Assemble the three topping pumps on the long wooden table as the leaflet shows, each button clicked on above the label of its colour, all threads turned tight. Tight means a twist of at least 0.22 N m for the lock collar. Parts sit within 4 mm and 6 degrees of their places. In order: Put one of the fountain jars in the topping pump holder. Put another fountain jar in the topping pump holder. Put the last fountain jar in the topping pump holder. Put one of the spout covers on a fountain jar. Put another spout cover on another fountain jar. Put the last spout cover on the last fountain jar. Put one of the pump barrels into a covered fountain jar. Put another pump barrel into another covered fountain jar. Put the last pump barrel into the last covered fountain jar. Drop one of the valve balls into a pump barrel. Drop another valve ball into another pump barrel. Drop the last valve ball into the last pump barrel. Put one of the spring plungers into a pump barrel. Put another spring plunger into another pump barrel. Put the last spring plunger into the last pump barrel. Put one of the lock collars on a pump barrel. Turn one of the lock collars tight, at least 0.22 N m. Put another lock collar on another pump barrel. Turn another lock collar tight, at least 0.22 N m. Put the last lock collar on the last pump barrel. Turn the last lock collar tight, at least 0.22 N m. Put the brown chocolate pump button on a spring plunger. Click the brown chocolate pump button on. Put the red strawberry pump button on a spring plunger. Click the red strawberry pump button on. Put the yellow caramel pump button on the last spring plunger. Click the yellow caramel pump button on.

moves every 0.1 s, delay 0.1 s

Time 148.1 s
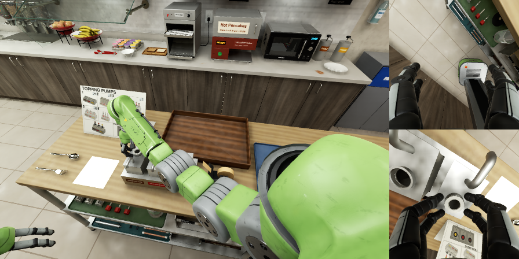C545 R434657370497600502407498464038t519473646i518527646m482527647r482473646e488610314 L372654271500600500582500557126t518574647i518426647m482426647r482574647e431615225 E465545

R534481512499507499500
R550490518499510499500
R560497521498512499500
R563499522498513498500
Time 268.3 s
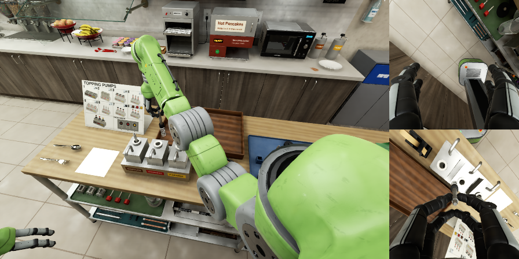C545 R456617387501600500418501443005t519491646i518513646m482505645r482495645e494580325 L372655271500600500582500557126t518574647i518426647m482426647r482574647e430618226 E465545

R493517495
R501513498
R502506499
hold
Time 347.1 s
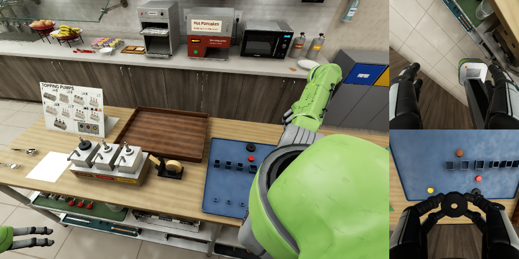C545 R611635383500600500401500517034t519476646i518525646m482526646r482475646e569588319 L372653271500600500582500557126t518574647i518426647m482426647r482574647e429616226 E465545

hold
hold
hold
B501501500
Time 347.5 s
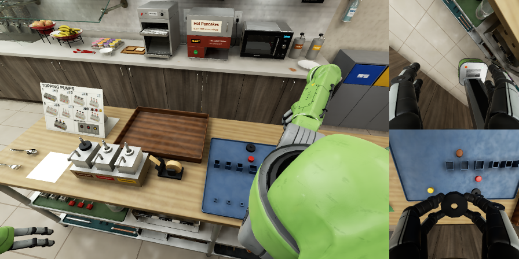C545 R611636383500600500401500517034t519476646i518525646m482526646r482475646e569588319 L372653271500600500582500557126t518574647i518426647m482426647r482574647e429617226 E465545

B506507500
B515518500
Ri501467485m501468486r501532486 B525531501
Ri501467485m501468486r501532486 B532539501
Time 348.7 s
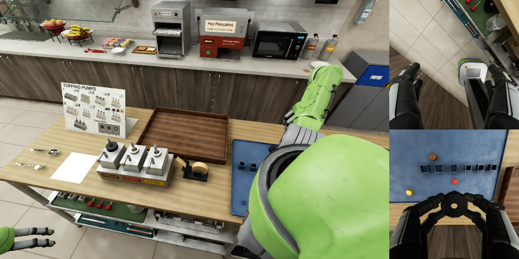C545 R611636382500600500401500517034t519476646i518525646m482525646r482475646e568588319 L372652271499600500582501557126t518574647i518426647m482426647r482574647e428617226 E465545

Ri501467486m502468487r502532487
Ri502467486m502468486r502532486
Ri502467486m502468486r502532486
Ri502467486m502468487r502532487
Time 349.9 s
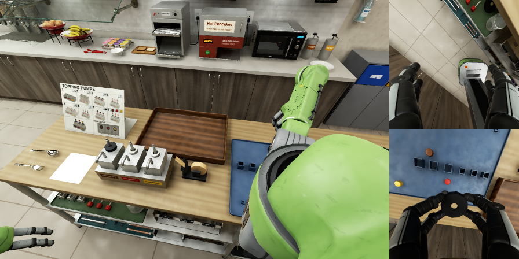C545 R595635382501600501401501487034t519476646i518525646m482525646r482475646e560592315 L372654271500600500582500557126t518574647i518426647m482426647r482574647e429617226 E465545

R436500498499462501500i502467486m502468486r502532486
R435500503499461501500i502467486m502468487r502532486e470503494
R434500507499459501500i502467486m502468487r502532486e472502499
R434499510499457501500i502467486m502468487r502532486e473502503
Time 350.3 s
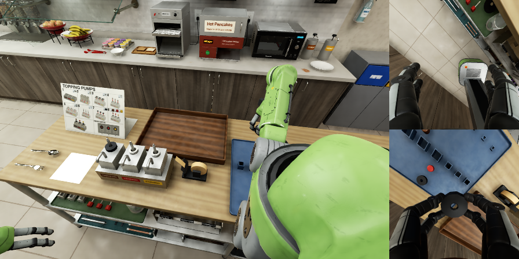C545 R568636384500600500423500437034t519476646i518525646m482525646r482475646e547593312 L372653271500600500582500557126t518574647i518426647m482426647r482574647e429617226 E465545

R435499510500457501500t499523490i502467486m502468486r502532486
R435499508500457501500i502467486m502468486r502532486e474500504
R434499504500456501500i502467486m502468487r502532486e474499503
R434499500500456501500i502467486m502468487r502532486e474500501
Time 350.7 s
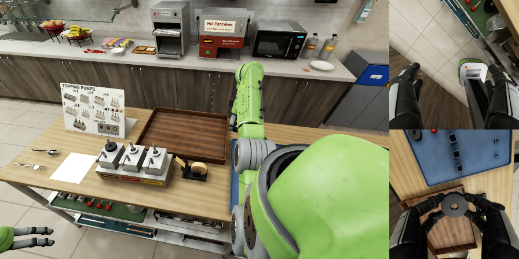C545 R541635387500600499474499403033t519476646i518525646m482526646r482475646e537593313 L372653271500600500582500557126t518574647i518426647m482426647r482574647e429617226 E465545

R435499497500457501500i502467486m502468486r502532486e474501500
R435499494500456501500i502467486m502468486r502532486e474501499
R435499491500456500500i502467486m502468486r502532486e474502498
R436499488501457500500i502467486m502468487r502532486e474501496
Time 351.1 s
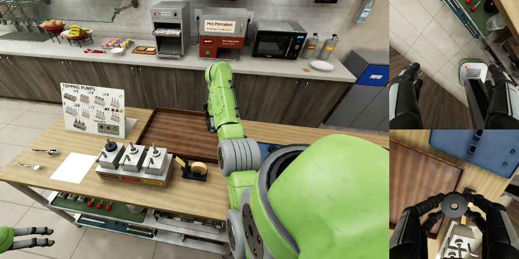C545 R515635386501600499536499407033t519476646i518525646m482526646r482475646e526593313 L372653271500600500582500557126t518574647i518426647m482426647r482574647e429617226 E465545

R436499485500457501500i503467486m503468487r503532486e475499495
R437499483500457501500i503467486m503468487r503532486e474500497
R438499483500458501500i503467486m503468486r503532486e474499498
R437500483500458501500i503467486m503468486r503532486e473497499
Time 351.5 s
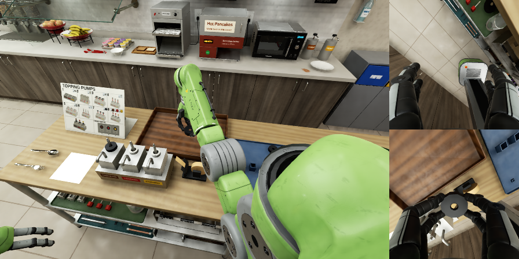C545 R489635380501600500583499444033t519476646i518525646m482526646r482475646e515593311 L372653271500600500582500557126t518574647i518426647m482426647r482574647e430617226 E465545

R437499484500459501500i503467486m503468487r503532486e471495501
R436500485500461501500t498523491i503467486m503468487r503532486e469497504
R436499488500463501500i503467486m503468487r503532486e467495507
R436499491500465501500i503467486m503468487r503532486e464495510 Le499499501
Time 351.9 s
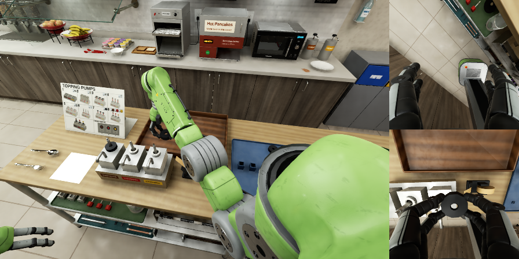C545 R462636375501600499600499497034t518476646i518525646m482526646r482475646e503590312 L372653271500600500582500557126t518574647i518426647m482426647r482574647e430617226 E465545

R436499494500467501500t499523491i503467486m503467486r503532486
R440499495501470502500i503467486m503467486r503532486
R445499496501473502500i503467486m503467486r503532486
R459501497501480502500i503467486m503467486r503532486
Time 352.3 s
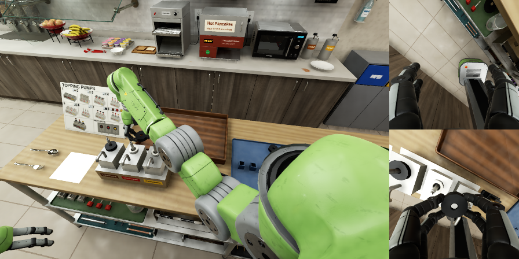C545 R437635372502600500592499540034t518476646i518525646m482526646r482475646e488585316 L372653271500600500582500557126t518574647i518426647m482426647r482574647e430616226 E465545

R472502498501486501500i503467486m503467486r503532486
R487504499500493501500i503467486m503467486r503532486
R497504500i503467486m503467486r503532486
R503503500i503467486m503467486r503532486
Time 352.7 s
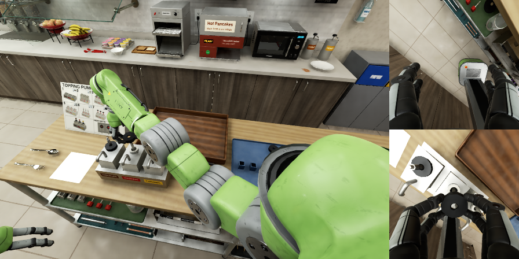C545 R429637372501600499585499552033t518476646i518525646m482526646r482475646e482582317 L372653271500600500582500557126t518574647i518426647m482426647r482574647e430616226 E465545

R503501500i503467486m503467486r503532486
R502500500501500501500i503467486m503467486r503532486
Ri503467486m503467486r503532486
Ri503467486m503467486r503532486
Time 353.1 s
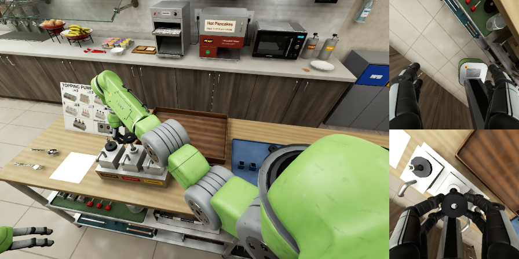C545 R429638372501600500585500552033t518476646i518525646m482526646r482475646e483584317 L372653271500600500582500557126t518574647i518426647m482426647r482574647e430616226 E465545

Ri503467486m503467486r503532486
Ri503467486m503467486r503532486
Ri503467486m503467486r503532486
Ri503467486m503467486r503532486
Ri503467486m503467486r503532486
R502499499i503467486m503467486r503532486
Ri503467486m503467486r503532486
Ri503467486m503467486r503532486
Ri503467486m503467486r503532486
R502499499i503467486m503467486r503532486
Ri503467486m503467486r503532486
R501502499i503467486m503467486r503532486
R500508499i503467486m503467486r503532486
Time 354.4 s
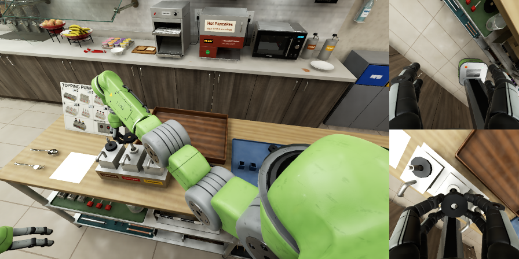C545 R429637372500600500585500552033t518476646i518525646m482526646r482475646e483584317 L372653271500600500582500557126t518574647i518426647m482426647r482574647e430616226 E465545

R499512499499500500500i503467486m503467486r503532486
R500514499i503467486m503467486r503532486
R501513499i503467486m503467486r503532486
R502514499i503467486m503467486r503532486
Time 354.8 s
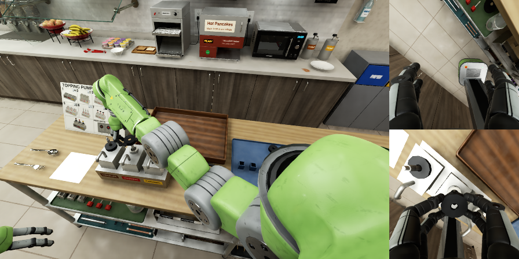C545 R428643372501600499585500552033t518476646i518525646m482526646r482475646e482586317 L372653271500600500582500557126t518574647i518426647m482426647r482574647e430616226 E465545

R502515499i503467486m503467486r503532486
R502518499i503467486m503467486r503532486
R502520499i503467486m503467486r503532486
R501520499i503467486m503467486r503532486
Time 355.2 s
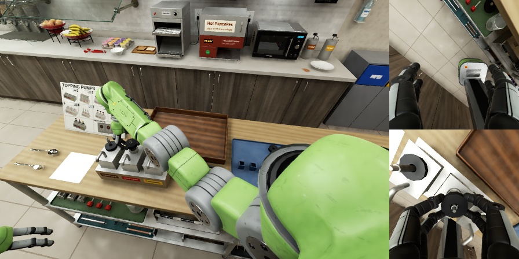C545 R429650372501600499585500552033t518476646i518525646m482526646r482475646e482591317 L372653271500600500582500557126t518574647i518426647m482426647r482574647e430616226 E465545

R501516499i503467486m503467486r503532486
R501511499i503467486m503467486r503532486
R502506499501500501500i503467486m503467486r503532486
R502502499i503467486m503467486r503532486
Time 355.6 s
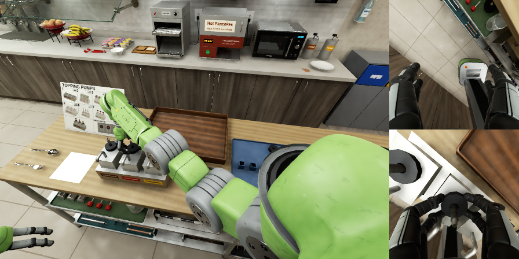C545 R428656372501600499585500552033t518476646i518525646m482526646r482475646e483594317 L372653271500600500582500557126t518574647i518426647m482426647r482574647e430616226 E465545

Ri503467486m503467486r503532486
Ri503467486m503467486r503532486
Ri503467486m503467486r503532486
Ri503467486m503467486r503532486
Ri503467486m503467486r503532486
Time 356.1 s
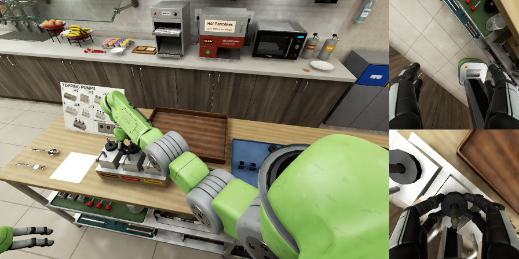C545 R428656373500600500585500552034t518476646i518525646m482526646r482475646e483594317 L372653271500600500582500557126t518574647i518426647m482426647r482574647e430616226 E465545

Ri503467486m503467486r503532486
Ri503467486m503467486r503532486
R502501499500504500500i503467486m503467486r503532486
R503501499500511500500i503467486m503467486r503532486
R503501499500521500500i503467486m503467486r503532486
R503501499499531500500i503467486m503467486r503532486
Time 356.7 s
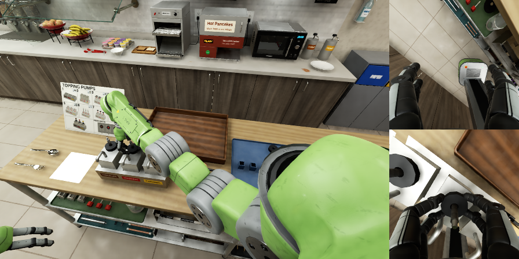C545 R428656373500600500592500539034t518475646i518525646m482526646r482475646e483595317 L372653271500600500582500557126t518574647i518426647m482426647r482574647e430616226 E465545

R503501499499538500500i503467486m503467486r503532486
R503501499500540500500i503467486m503467486r503532486
R503501498500540500500i503467486m503467486r503532485
R502501498500540500500i503467486m503467486r503532485
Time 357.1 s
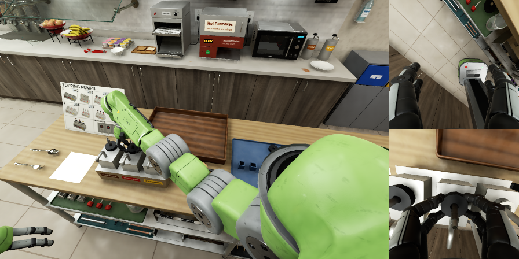C545 R428656372500600500599500486034t518475646i518525646m482526646r482475646e483598317 L372653271500600500582500557126t518574647i518426647m482426647r482574647e430616226 E465545

R502501498500540500500i503467486m503467486r503532485
R502501498500541500500i503467486m503467486r503532486
R503501498500537500500i503467486m503467486r503532486
R502501499499530500500i503467486m503467486r503532486
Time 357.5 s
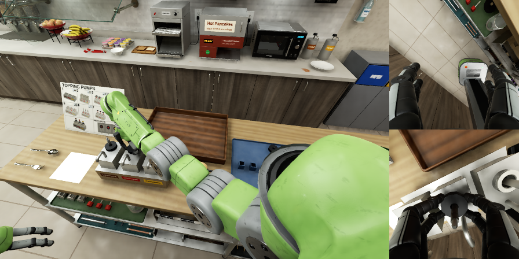C545 R428656372500600501577501436034t518475646i518525646m482526646r482475645e483600317 L372653271500600500582500557126t518574647i518426647m482426647r482574647e430616226 E465545

R502501499499520500500i503467486m503467486r503532486
R502501498500510500500i503467486m503467486r503532486
Ri503467486m503467486r503532486
Ri503467486m503467486r503532486
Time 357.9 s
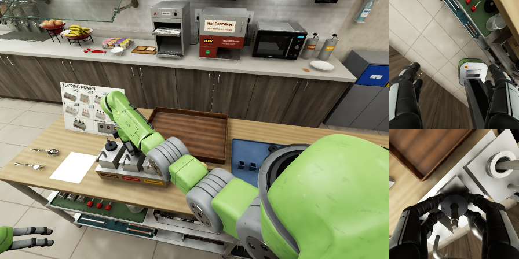C545 R428656372500600500564500423034t518475646i518525646m482526646r482476645e483600317 L372653271500600500582500557126t518574647i518426647m482426647r482574647e430616226 E465545

Ri503467486m503467486r503532486
Ri503467486m503467486r503532486
Ri503467486m503467486r503532486
Rt500513496i502481494m502481494r502519494
Rt500501500i500498500m500498500r500502500
Rt500499500i500501500m500501500r500499500
Rt500499500i500501500m500501500r500499500
Rt500499500i500502500m500502500r500499500
Rt500498500i500502500m500502500r500499500
R502501499t500497500i500504500m500504500r500497500
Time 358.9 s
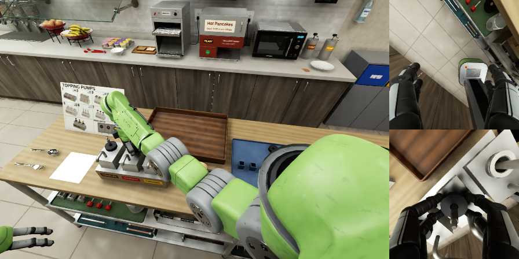C545 R428657372500600500564500423040t519472646i518528646m482529646r482472646e483601317 L372653271500600500582500557126t518574647i518426647m482426647r482574647e430616226 E465545

Rt499497500i500503500m500503500
Rm500501500
Rt500499500
R502495499i500501500m500501500r500499500
R502488499t501499500r500499500
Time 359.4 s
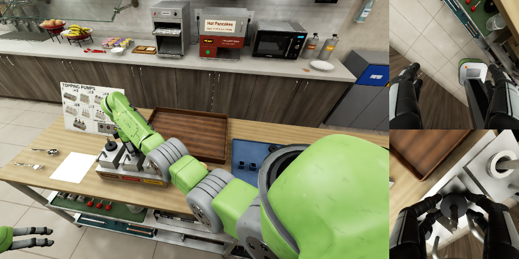C545 R429657372500600500564500423046t518469646i518531646m482531646r482470646e483601317 L372653271500600500582500557126t518574647i518426647m482426647r482574647e430616226 E465545

R501482499t500499500
R501482499r500499500
R501485499
R502492499
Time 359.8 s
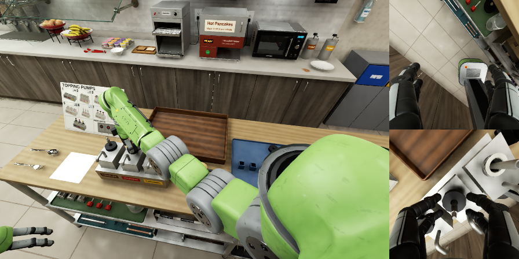C545 R428651372500600500564500423047t518468646i518531646m482532646r482469646e483598317 L372653271500600500582500557126t518574647i518426647m482426647r482574647e430616226 E465545

hold
hold
hold
R502500499500490500500t500505500i500495500m500496500r500504500
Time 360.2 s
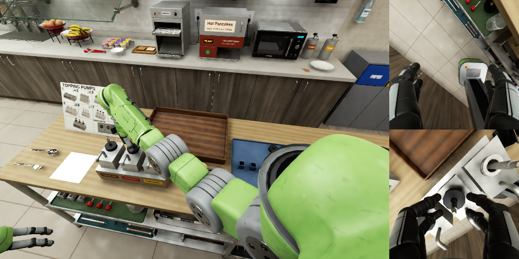C545 R429649372500600500564500423047t518468646i518532646m482532646r482469646e482597317 L372653271500600500582500557126t518574647i518426647m482426647r482574647e430616226 E465545

R502500499500479500500t500510500i500490500m500490500r500510500
R502500499500466500500t500512500i500489500m500489500r500511500
R501500499500457500500t500512500i500489500m500489500r500511500
R501501499500451500500t500505500i500496500m500491500r500506500
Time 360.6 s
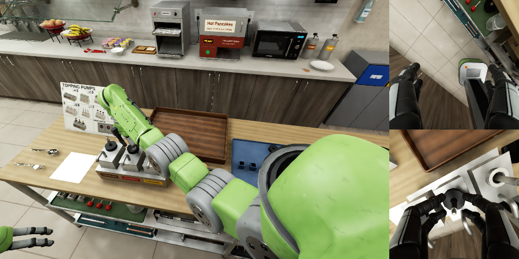C545 R429650372500600500590500457024t518481647i518521646m482522646r482479646e482596317 L372653271500600500582500557126t518574647i518426647m482426647r482574647e430616226 E465545

R501501499500450500500t500504500i500496500m500496500r500504500
R502501499500450501500t500502500i500496500m500496500r500504500e500497501 Le499499501
R502500499500450501500t500506498i500492498m500494498r500507498
R502500499500451500500t500501500i500499500m500499500r500501500
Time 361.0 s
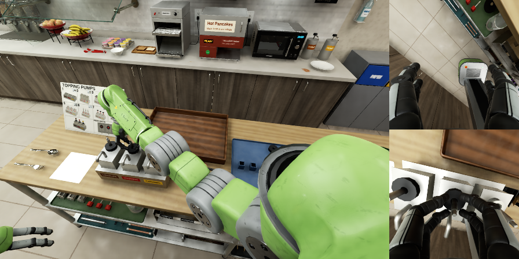C545 R429651372500600500596500526014t518485646i518515646m482515646r482485646e483594317 L372653271500600500582500557126t518574647i518426647m482426647r482574647e430616226 E465545

R502501499500451500500t500503499i500495499m500496499r500504499
R501501499500451500500t500508497i500489496m500489496r500511496
R502501499500452500500t500498501i500501501m500501501r500499501
R501500499500460500500
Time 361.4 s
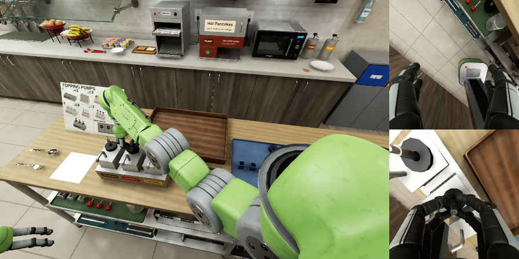C545 R429651372500600500557500582001t518491644i518508644m482508644r482492644e483590317 L372653271500600500582500557126t518574647i518426647m482426647r482574647e430616226 E465545

R502500499500471501500t500494502
R502502499500484501500
R502505499500494500500
R502506499
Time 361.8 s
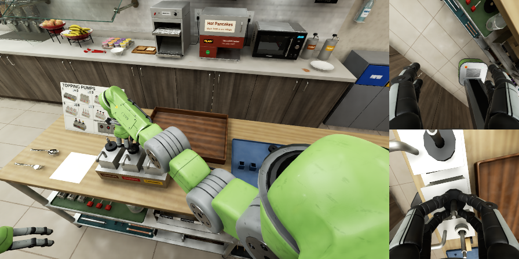C545 R429653372500600500533500595013t518485646i518514646m482514646r482485646e483590317 L372653271500600500582500557126t518574647i518426647m482426647r482574647e430616226 E465545

R501505499500502500500
R501505499500512500500
R502505499500524500500
R502505499499540500500
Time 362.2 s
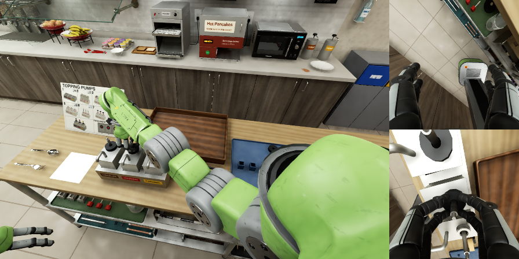C545 R428653373500600500547500588013t518485646i518514646m482515646r482485646e482591318 L372653271500600500582500557126t518574647i518426647m482426647r482574647e430616226 E465545

R502505499499552500500m500501501r500499501
R501505499500558500500i500502501
R501505498500559500500t501500501
R502505499500559500500
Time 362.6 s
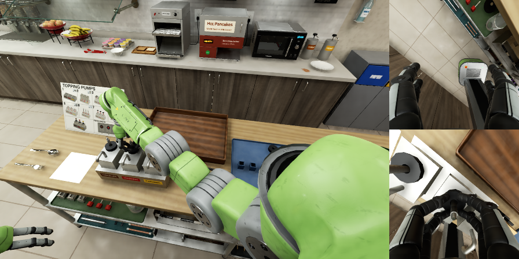C545 R428653373500600500595500533013t518485646i518514646m482515646r482486646e482595318 L372653271500600500582500557126t518574647i518426647m482426647r482574647e430616226 E465545

R502505499499560500500r500498501
R502505499499560500500i500502501
R502505499500560500500t500499500
R502505499500559500500i500502501
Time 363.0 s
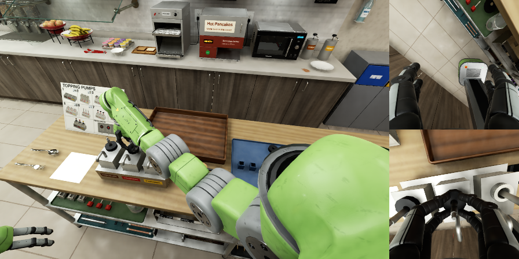C545 R428653373499600500588501452013t519486647i518515646m482515647r482485647e482598318 L372653271500600500582500557126t518574647i518426647m482426647r482574647e430616226 E465545

R502505499499559500500
R502505499499559500500
R502505499499559499500i500503501
R502505499500559499500r500498501
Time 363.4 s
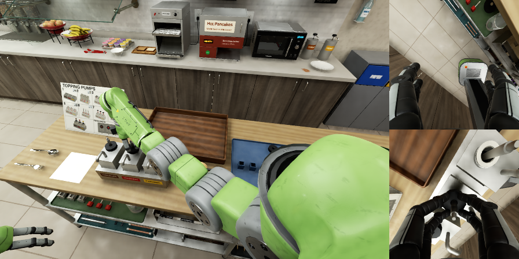C545 R428653373499600500525500403014t519485647i518514646m482515647r482485647e482601318 L372653271500600500582500557126t518574647i518426647m482426647r482574647e430616226 E465545

R502505499500560500500
R502505499500559500500
R502505499499560500500t499500500r500498500
R502505499499559500500
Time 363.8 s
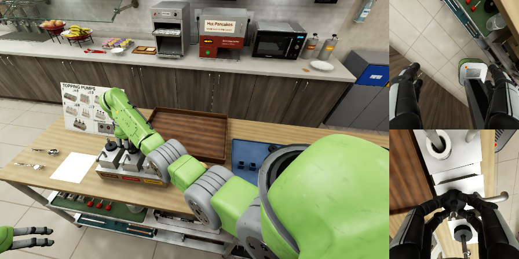C545 R428653373500600501446500416014t519485647i518515646m482515647r482485647e482603318 L372653271500600500582500557126t518574647i518426647m482426647r482574647e430616226 E465545

R502505499499559500500
R502505499499559499500m500499500
R502505499500559499500i500503501
R502505499500559500500
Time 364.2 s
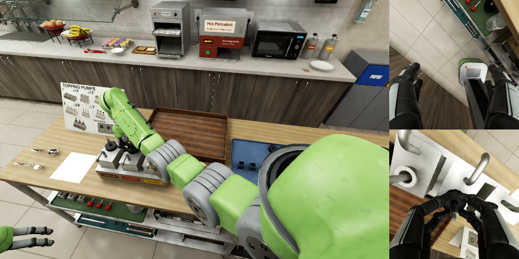C545 R428653373500600500402500481014t518485647i518515646m482515647r482484646e481604318 L372653271500600500582500557126t518574647i518426647m482426647r482574647e430616226 E465545

R503505499500560500500
R503505499499560500500
R503505499499560500500
R503505499499559500500t501500501
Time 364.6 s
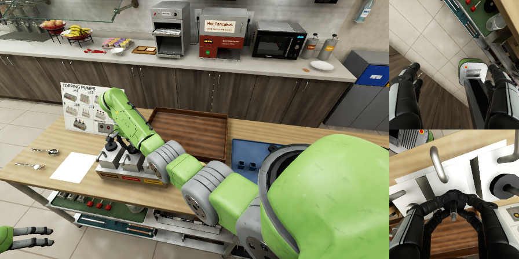C545 R428653373500600500420500560014t518485646i518515646m482515647r482484646e481605318 L372653271500600500582500557126t518574647i518426647m482426647r482574647e430616226 E465545

R503505499500557500500i500503502r500500501
R503505499500548500500t501500500
R502505499499536500500i500503501
R502505499499520499500
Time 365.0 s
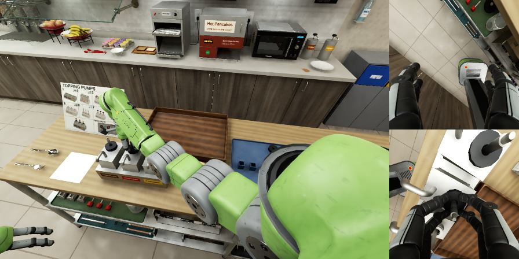C545 R428653373500600500474500597014t519485647i518515647m482515647r482485647e481606319 L372653271500600500582500557126t518574647i518426647m482426647r482574647e430616226 E465545

Ri500503501
R502505499500502500500
Rt499500500
hold
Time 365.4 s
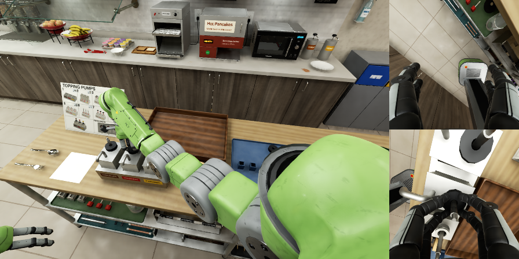C545 R428653373500600500480500598014t519485647i518515647m482515647r482485647e481605319 L372653271500600500582500557126t518574647i518426647m482426647r482574647e430616226 E465545

hold
R503501499r500500501
R503498499
R502495499i500502501
R502494499500499500500
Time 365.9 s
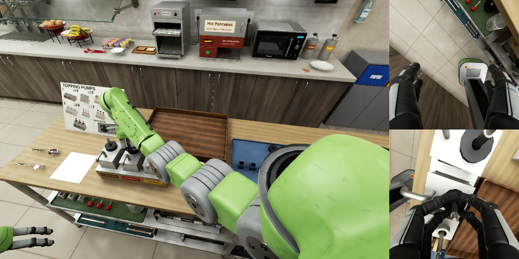C545 R429653372500600500481500598016t518485647i518517647m482515647r482485647e482605318 L372653271500600500582500557126t518574647i518426647m482426647r482574647e430616226 E465545

R502494498500489500500i500499499r500500499
R503496498500477500500i500498499
R502498498500462500500i500498499
R502499499500450500500
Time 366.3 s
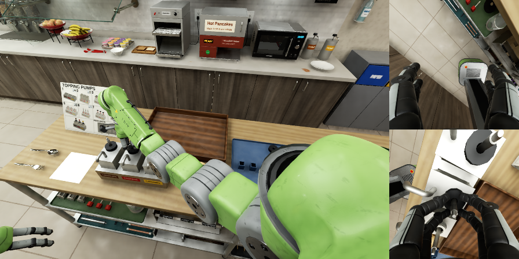C545 R429651372500600500460500591015t518485647i518516647m482515647r482485647e481605318 L372653271500600500582500557126t518574647i518426647m482426647r482574647e430616226 E465545

R501500500500444500500
R501499500500443500500
R502500499500443500500
R502500498500443500500
